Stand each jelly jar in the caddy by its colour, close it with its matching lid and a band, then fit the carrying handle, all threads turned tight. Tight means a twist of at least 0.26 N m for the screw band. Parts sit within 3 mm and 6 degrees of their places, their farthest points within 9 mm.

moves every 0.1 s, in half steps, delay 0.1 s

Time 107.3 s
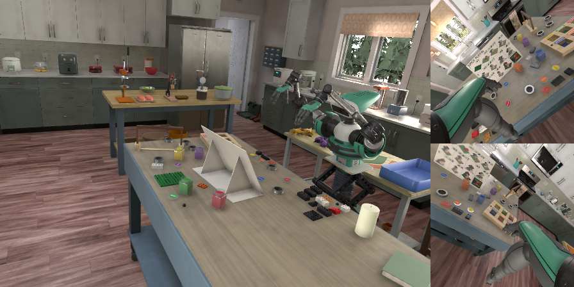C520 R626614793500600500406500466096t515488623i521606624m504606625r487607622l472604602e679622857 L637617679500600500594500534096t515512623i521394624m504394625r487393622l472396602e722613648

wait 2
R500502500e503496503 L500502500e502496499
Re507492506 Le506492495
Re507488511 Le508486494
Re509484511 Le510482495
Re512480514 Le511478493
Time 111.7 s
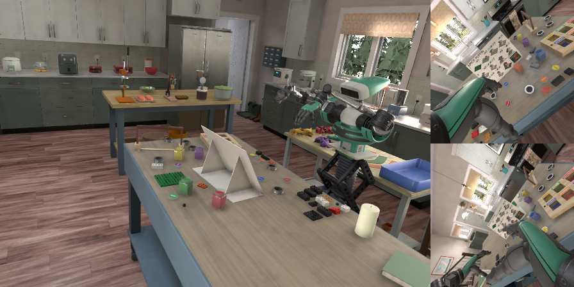C520 R624590753514487402408535482096t515488623i521606624m504606625r487607622l472604602e690616869 L637617679499600500594500534096t515512623i521394624m504394625r487393622l472396602e729596644

R466468532398504414500
R469500520408498408500
R475526505425494409500
R479546494439492411500
R481554492443494412500
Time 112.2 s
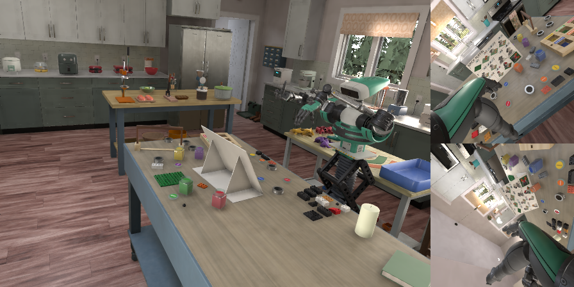C520 R614584760466423446453563439096t515488623i521606624m504606625r487607622l472604602e690618869 L637617679499600500594500534096t515512623i521394624m504394625r487393622l472396602e729596644

R483550495444498415500e486504492 Le500500500
R480530503441502416500e483504493
R481506509438506419500e483498489
R485482516433510424500e482496490
R495478517432510426500e481498488
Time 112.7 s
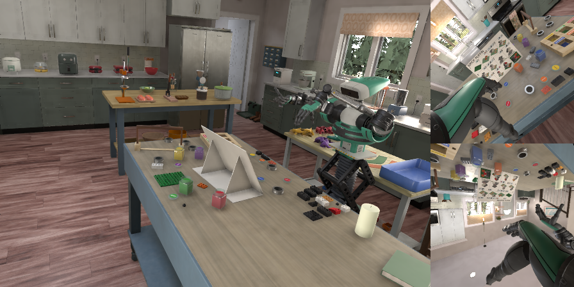C520 R607593761419445479492545411096t515488623i521606624m504606625r487607622l472604602e687618867 L637616679499600500594500534096t515512623i521394624m504394625r487393622l472396602e730596644

R501488517433510424500e484500489
R503510520433514418500e486498492
R503542526432520407500e488500492
R503568532433528403500
R506582535438534407500
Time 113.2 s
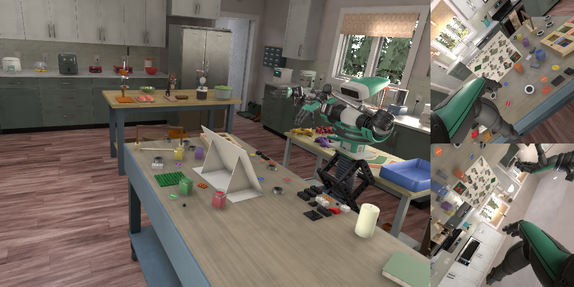C520 R606597768401510506493490401096t515488623i521606624m504606625r487607622l472604602e683617864 L637616679499600500594500534096t515512623i521394624m504394625r487393622l472396602e730596644

R511582534444540413500
R518578532452542421500
R524570530458542429500
R529560527464542437500
R531550524469540443500
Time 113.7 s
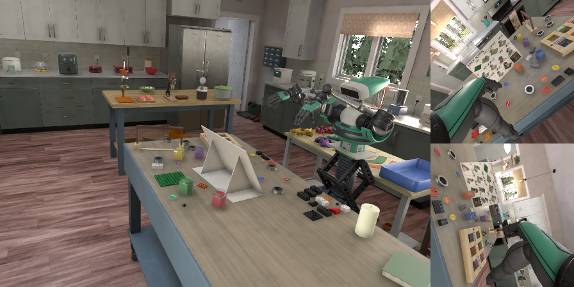C520 R611620776440579512444469423096t515488623i521606624m504606625r487607622l472604602e682618864 L637617679500600500594500534096t515512623i521394624m504394625r487393622l472396602e730596644

R530542519474538448500
R531536515480536454500
R530528513484532462500
R526522512486526469500
R522516511491522474500
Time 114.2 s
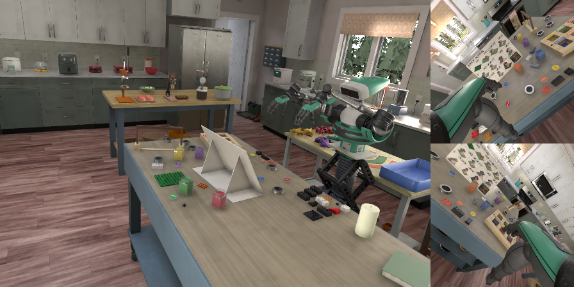C520 R620631781483598505413487452096t515488623i521606624m504606625r487607622l472604602e682618863 L637617679499600500594500534096t515512623i521394624m504394625r487393622l472396602e730596644

R516512509494518479500
R512508503496512484500
R508506502497508491500
hold
hold
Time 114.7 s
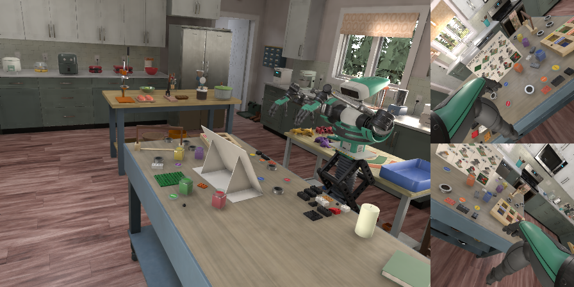C520 R625635783500600500406500466096t515488623i521606624m504606625r487607622l472604602e682618863 L637616679499600500594500534096t515512623i521394624m504394625r487393622l472396602e730596644

hold
hold
Li501500500r500505501
Lm501500500r500528499l501515506
Li502500500m502500500r501560478l505546502
Lr502559452l507563477
